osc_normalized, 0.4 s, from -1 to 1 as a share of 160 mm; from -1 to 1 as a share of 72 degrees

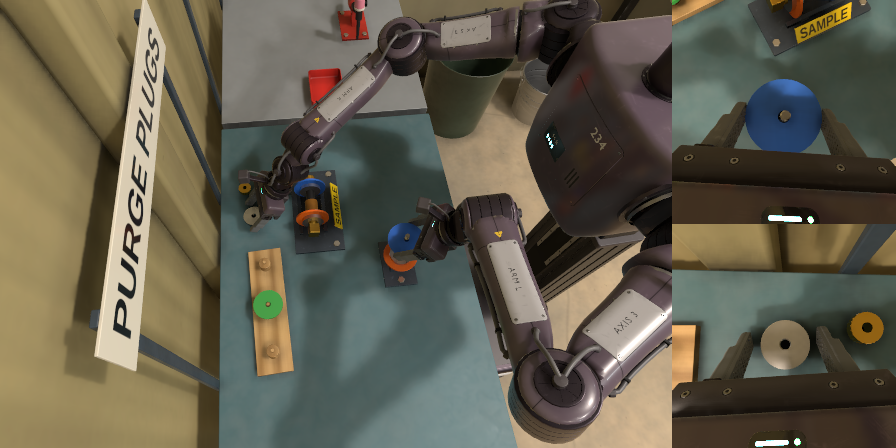R 726 -181 816, 55 4 -84, 7 -100 0, 70. L 381 7 948, 44 -31 -84, -57 -82 0, 81. Base. Camera 615 379 1819, -9 -44 -89, -99 16 1

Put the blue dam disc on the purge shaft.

[-0.001, -0.002, 0.004, 0.000, 0.000, 0.000, 0.65, 0.000, 0.000, 0.000, 0.000, 0.000, 0.000, -0.72, 0.000, 0.000, 0.000]
